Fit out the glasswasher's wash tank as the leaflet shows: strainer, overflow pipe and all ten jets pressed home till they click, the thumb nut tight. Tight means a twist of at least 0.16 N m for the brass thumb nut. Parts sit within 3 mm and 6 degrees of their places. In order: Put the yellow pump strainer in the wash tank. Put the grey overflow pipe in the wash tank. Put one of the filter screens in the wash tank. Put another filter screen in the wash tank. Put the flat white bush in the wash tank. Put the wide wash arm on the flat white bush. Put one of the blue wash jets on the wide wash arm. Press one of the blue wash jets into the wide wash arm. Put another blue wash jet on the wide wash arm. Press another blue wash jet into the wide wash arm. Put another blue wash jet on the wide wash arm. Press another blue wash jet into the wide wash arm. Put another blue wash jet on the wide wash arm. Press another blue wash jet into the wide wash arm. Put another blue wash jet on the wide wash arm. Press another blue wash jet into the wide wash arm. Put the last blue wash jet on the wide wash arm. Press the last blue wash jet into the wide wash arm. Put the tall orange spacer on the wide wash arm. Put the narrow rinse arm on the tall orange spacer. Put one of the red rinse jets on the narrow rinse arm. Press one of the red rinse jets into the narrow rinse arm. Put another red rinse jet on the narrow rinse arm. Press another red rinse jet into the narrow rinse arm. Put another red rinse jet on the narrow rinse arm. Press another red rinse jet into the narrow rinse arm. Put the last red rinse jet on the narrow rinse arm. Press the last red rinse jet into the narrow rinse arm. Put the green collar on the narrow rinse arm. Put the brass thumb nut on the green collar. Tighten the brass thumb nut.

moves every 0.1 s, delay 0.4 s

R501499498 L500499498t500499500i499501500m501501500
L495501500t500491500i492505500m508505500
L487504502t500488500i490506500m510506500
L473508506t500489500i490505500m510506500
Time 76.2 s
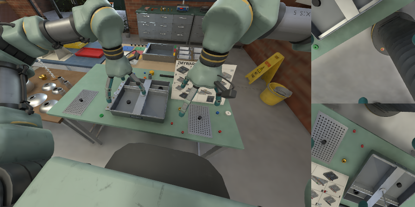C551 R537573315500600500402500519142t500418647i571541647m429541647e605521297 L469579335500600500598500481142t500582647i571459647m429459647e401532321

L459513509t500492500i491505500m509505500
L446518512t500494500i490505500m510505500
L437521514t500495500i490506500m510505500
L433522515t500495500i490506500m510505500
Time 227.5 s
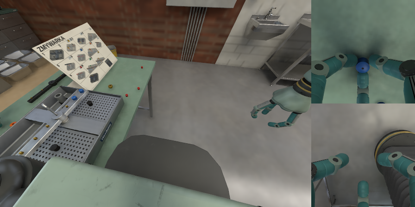C551 R615594310500600500434500424048t500468647i528516647m472516647e645541246 L306616308499600500595501531018t500517646i515492647m485491646e360553263

Lt500490495i486508492m513508492
Lt500489495i486508492m514508492
L501497499
L503490499500501500500t500490495
L509480500500502500500
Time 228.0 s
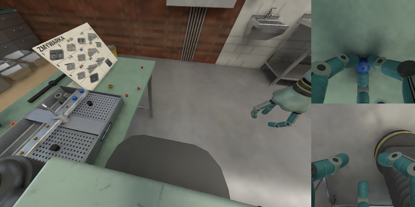C551 R615594310500600500435500424048t500468647i528516647m472516647e645541246 L306616308500600500595501531015t500515646i513493646m486492646e360553263

L523471502500505500500
L540466505500509500500e495497468
L555464507500513500500e497498464
L565464509500515500500
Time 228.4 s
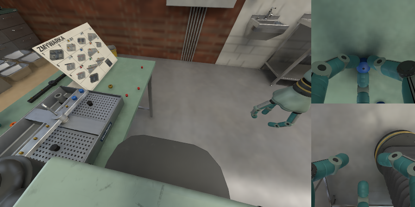C551 R615593310500600500435500424048t500468647i528516647m472516647e646541246 L307614308500600500595500531015t500515646i513493646m487492646e360552262

L570464509500516500500
L572465509500517500500
L573466509500517500500
L574467509500517499500e500495498
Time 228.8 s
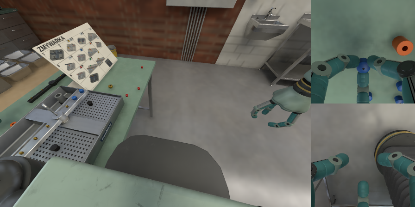C551 R615594310500600500435500424048t500468647i528516647m472516647e646541246 L320604311499600500598501520014t500515646i513493646m487492646e359551252

L575467510500517499500
L575468510500517499500
L575468511500517499500
L575468510499518499500e502488524
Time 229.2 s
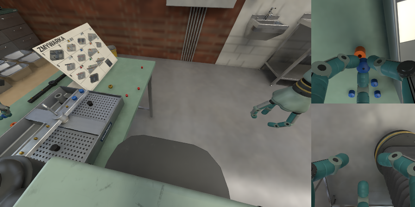C551 R615594310500600500435500424048t500468647i528516647m472516647e645541246 L344593314498600500600502500014t500515646i513493646m487492646e359549247

L575469510499518499500e503486529
L575471510499518499500e504488535
L574480510500517499500e506493540
L571490509500516499500
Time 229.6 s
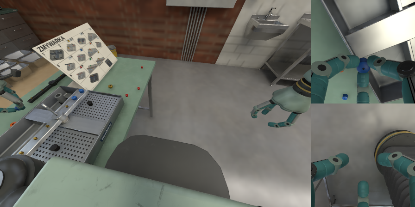C551 R615594310500600500435500424048t500468647i528516647m472516647e645541246 L367583318498600500598502482014t500515646i513493646m487492646e359547250

L563502507500514499500
L553510506500512499500
L540512504500510499500
L528510503500507499500
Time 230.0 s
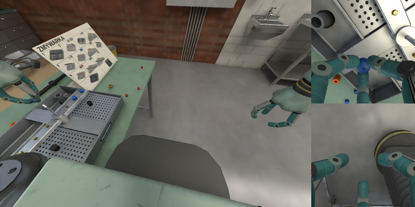C551 R615594310500600500435500424048t500468647i528516647m472516647e645541246 L389578321498600500594502465014t500515646i513493646m487492646e360544261

L517506501
L508503500500502500500
hold
hold
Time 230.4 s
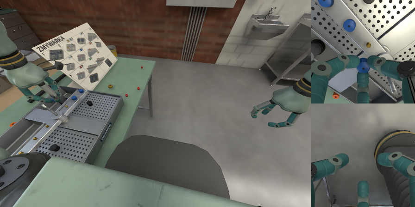C551 R615594310500600500435500424048t500468647i528516647m472516647e645541246 L400581323499600500590501456014t500515646i513493646m487492646e362549271

hold
Li487506493m513509493
L500500499
L500505498
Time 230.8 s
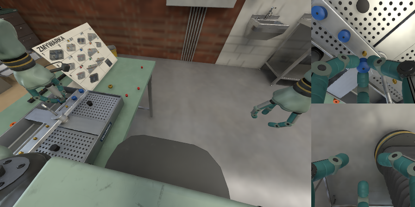C551 R615594310500600500435500424048t500468647i528516647m472516647e645541246 L402582323499600500589501455014t500515646i513493646m487492646e362550273

L500510497500500499500
L500516496
L500518496
L500517497
L500514498
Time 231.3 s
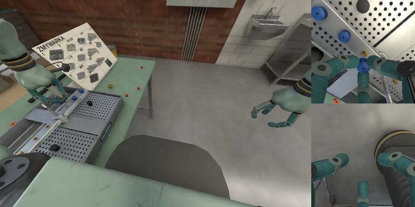C551 R615594310500600500434500424048t500468647i528516647m472516647e645541246 L402582323499600500589501455014t500515646i512493646m486493646e362549272

L500510499
L500507499
L500504499
hold
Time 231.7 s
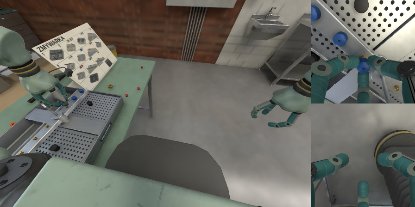C551 R615594310500600500435500424048t500468647i528516647m472516647e645541246 L402588323500600500589500455014t500515646i512493646m486493646e361548269

hold
hold
Li488507493m514507492
hold
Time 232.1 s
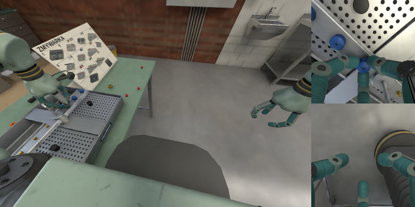C551 R615594310500600500435500424048t500468647i528516647m472516647e645541246 L402590323500600500589500455014t500515646i512492646m486493646e361547268

hold
L499499499
L498499499t500492496i490505495m510506495
Lt500497499i497502499m503502499
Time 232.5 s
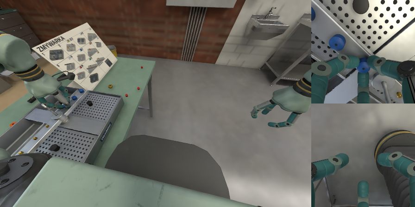C551 R615594310500600500435500424048t500468647i528516647m472516647e645541246 L402591323500600500589500455014t500515646i513493646m487492646e361547268

Lt500501500i501500500m499500500
Lt500502500i502499500m498499500
L500500499t500503500i503498500m497498500
Lt500503500
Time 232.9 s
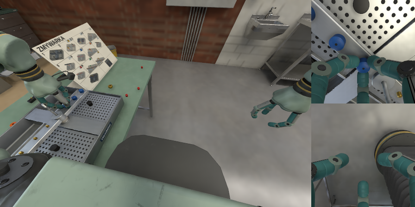C551 R615594310500600500435500424048t500468647i528516647m472516647e645541246 L402591323500600500589500455015t500515646i513493646m486492646e361547268

hold
Lt500502500i502498500m498499500
Lt500502500i502498500
Li502499500
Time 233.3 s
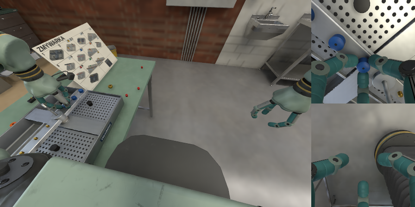C551 R615594310500600500435500424048t500468647i528516647m472516647e645541246 L402591323500600500589500455022t500519646i516491646m483490646e361547268

L500498499
L500495499
L500491498t500496500i497502500m503502500
L499489498i496502500m504502500
L499489498t500496500i496502500m504502500
Lt500496500i496502500m504502500
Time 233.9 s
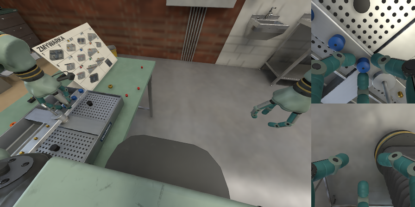C551 R615594310500600500435500424048t500468647i528516647m472516647e645541246 L402591323500600500589500455027t500521646i518489646m482489646e361547268

Lt500496500i496502500m504503500
L500499499t500496500i496502500
L500502499t500497499i496503498m504503498
L500506499t500499500i499501500m501501500
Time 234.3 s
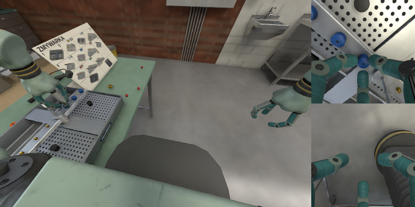C551 R615594310500600500435500424048t500468647i528516647m472516647e645541246 L402588322500600500589500455018t500517646i514492646m486491647e361547268

L500510498t500497499i495503498m505503498
L500511498t500500501i500500501m500499501
L500511498t500498499i496502498m503501498
L500511498t500497498i494503497m505503497
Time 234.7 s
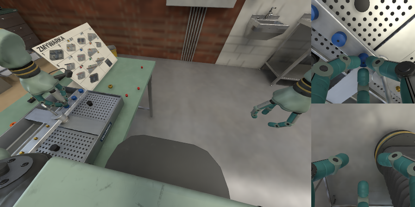C551 R615594310500600500435500424048t500468647i528516647m472516647e645541246 L402588323500600500589500455009t500513646i510494646m489494646e361547268

L500509499m504503498
L500505499i494503497m505503498
L500501499
L499497499
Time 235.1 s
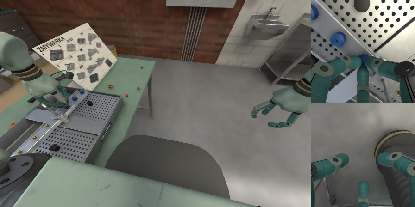C551 R615594310500600500435500424048t500468647i528516647m472516647e645541247 L401590323500600501589501455008t500512645i511494646m490494645e360547267

L499493499i496502498m504502499
L499491499t500499500i499501500m501501500
L500490498t500501500i501499500m499499500
L500492498t500503500i503498500m498498499
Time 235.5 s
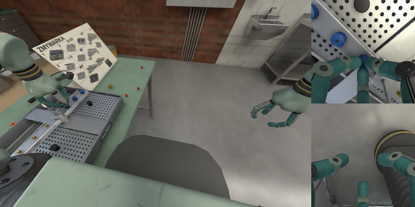C551 R615594310500600500435500424048t500468647i528516647m472516647e645541246 L402590323500600500589501455007t500512645i511495645m490494645e361547268

Lt500510501i509494501m491495501
L500497499t500512501i511494501m489494501
Lt500510501i509495501
Lt500506501i505497501m494497501
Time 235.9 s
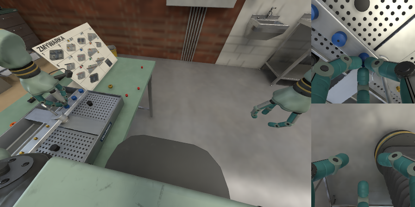C551 R615594310500600500435500424048t500468647i528516647m472516647e645541246 L402587322500600500589500455008t500512645i511494645m490494645e361547268

Lm497498501
L500498499i501499500
L497492499
L493485499
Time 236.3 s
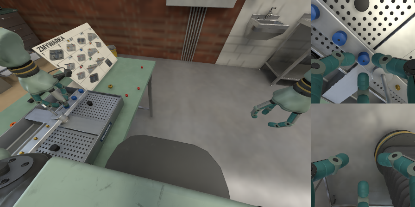C551 R615594310500600500435500424048t500468647i528516647m472516647e645541246 L402587322500600500589500455032t500524646i521488646m480489646e361547268

L481478500
L469476501
L456482502e496492483
L447491502m499500500
L446505502
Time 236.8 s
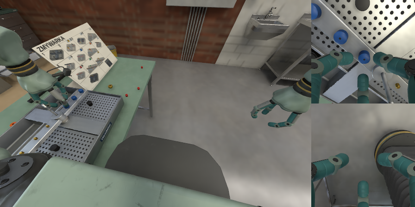C551 R615594310500600500435500424048t500468647i528516647m472516647e645541246 L401585323500600500589500455034t500525647i522488646m479488647e361547268

L450516502
L458521502
L466521501
L474516501
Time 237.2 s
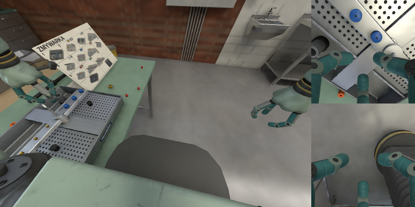C551 R615594310500600500435500424048t500468647i528516647m472516647e645541246 L388580324500600500589500455034t500525647i522488646m478488647e360544262

L481512500
hold
L495503499
hold
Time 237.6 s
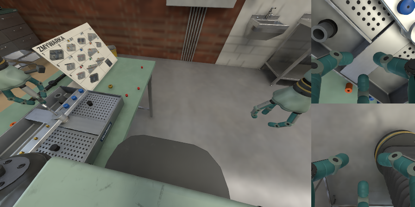C551 R615594310500600500435500424048t500468647i528516647m472516647e645541246 L375586324500600500589500455035t500525647i522488646m478488647e360542257

hold
hold
B499500500
B493500500
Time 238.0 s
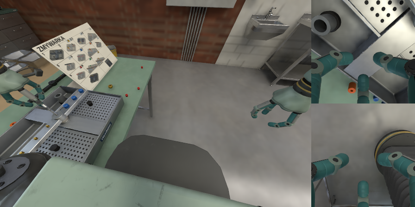C551 R615594310500600500435500424048t500468647i528516647m472516647e645541246 L372588325500600500589500455035t500525647i522488646m478488647e360542256

B480499499
B465498498
B451497497
B441496497
B435496497
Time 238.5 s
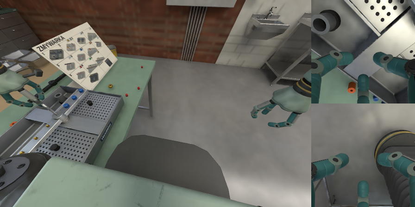C551 R615594309500600499435499424048t500468647i528516647m472516647e645540244 L371589324500600499589500455035t500525647i522488646m478488647e360541254

B434496497
B436497497
B443497497
B453498498
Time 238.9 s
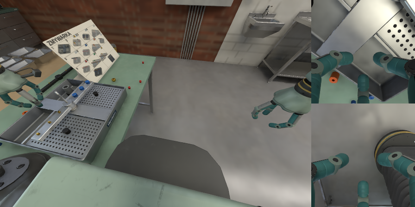C551 R615593309500600500434500424048t500468647i528516647m472516647e645541246 L371588324500600500589500455035t500525647i522488646m478488647e360541255

B466498499
B481499499
hold
hold
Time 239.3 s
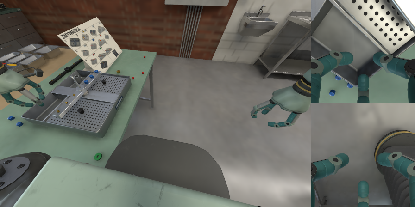C551 R615593310500600500435500424048t500468647i528516647m472516647e646541248 L372588325500600500589500455035t500525647i522488646m478488647e360542258

hold
hold
hold
hold
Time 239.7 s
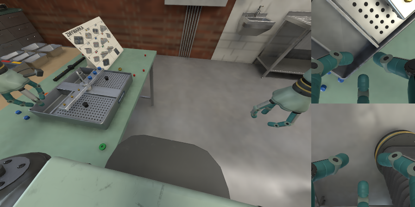C551 R615594310500600500435500424048t500468647i528516647m472516647e645541247 L372588325500600500589500455035t500525647i522488646m478488647e360542257

hold
hold
L499499500500499500500
L491501500500496500500
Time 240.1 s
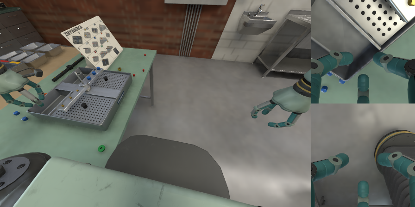C551 R615593310500600500434500424048t500468647i528516647m472516647e645541246 L371588325500600500589500455035t500525647i522488646m478488647e360542256

L479502499500492500500
L463505501500485500500
L450508503500480500500
L438511504500474500500
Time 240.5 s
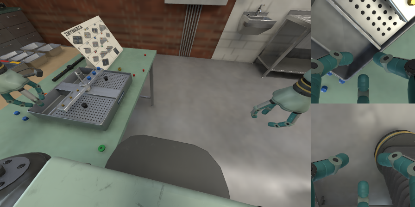C551 R615594310500600500435500424048t500468647i528516647m472516647e645541246 L371588325500600500590500455035t500525647i522488646m478488647e360542256

L430513505500471500500
L426516505500469501500
L425518505500469501500
L428520505501471501500
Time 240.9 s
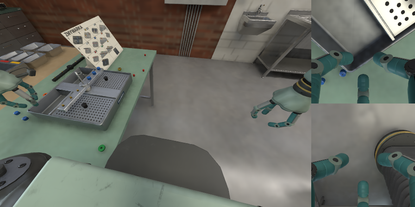C551 R615594310500600500434500424048t500468647i528516647m472516647e645541246 L356591326501600500597499476035t500525647i522488646m478488647e360541256

L432521504501472501500
L440521503500476501500
L450519502500479501500
L463515501500484501500
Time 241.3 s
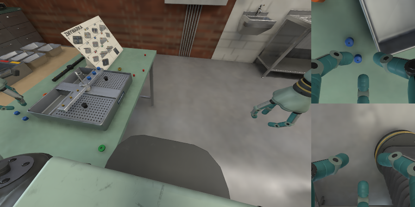C551 R615594310500600500435500424048t500468647i528516647m472516647e645541246 L336596328501600500600499504035t500525647i522488646m478488647e360544262

L475511501500488501500
L486505500
R501499498
hold
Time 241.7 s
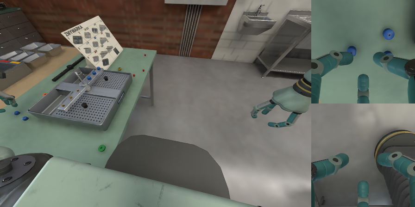C551 R615594310500600500435500424048t500468647i528516647m472516647e646541246 L319602329501600500596499527035t500525647i522488646m478488647e363552274

hold
hold
hold
L502503499
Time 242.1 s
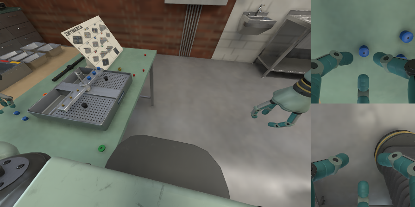C551 R615593310500600500435500424048t500468647i528516647m472516647e645541246 L315604329500600500594500533035t500525647i522488646m478488647e365554280

L503509499
L503517498
L503522498
L502523498500500500500
L502521499
L501516499
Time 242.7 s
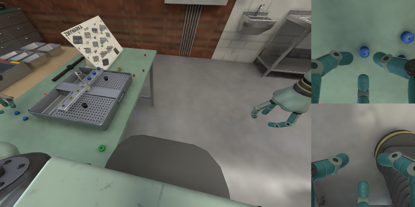C551 R615593310500600500434500424048t500468647i528516647m472516647e645541246 L315606329500600500594500533035t500525647i522488646m478488647e365555279

L502511499t500496500i497502500m504502500
L501507499t500495500i496502500m505502500
L501504498t500495500
L501502498t500495500i496502500m505503500
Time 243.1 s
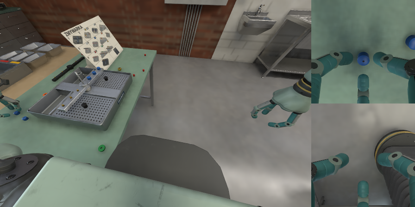C551 R615593310500600500435500424048t500468647i528516647m472516647e646541246 L316613329500600500594500533035t500525647i522488646m478488647e364557278

Lt500495500i496502500m504503500
Lt500495500i496502500m504503500
Lt500495500i496502500m504503500
Lt500495500i496502500m504503500
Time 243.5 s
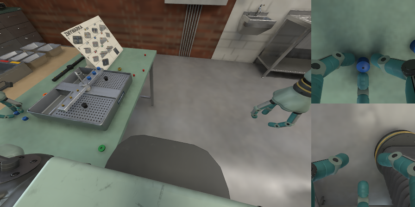C551 R615593310500600500435500424048t500468647i528516647m472516647e646541246 L316616329500600500594500533026t500520647i518489646m482489647e364557278

Lt500498498i497502498m503502498
Lt500494496i491505495m509505495
Lt500489494i486508491m514509491
Li486508492m515509492
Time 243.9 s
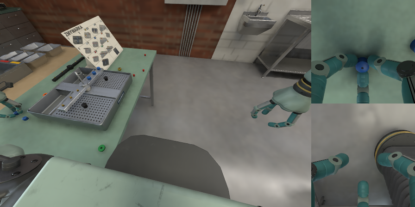C551 R615594310500600500435500424048t500468647i528516647m472516647e645541246 L316615329500600500594500533017t500515647i515491647m486492647e364557278

Lt500489495
L501498499
L503490499500499500500m514508492
L508480500500497500500
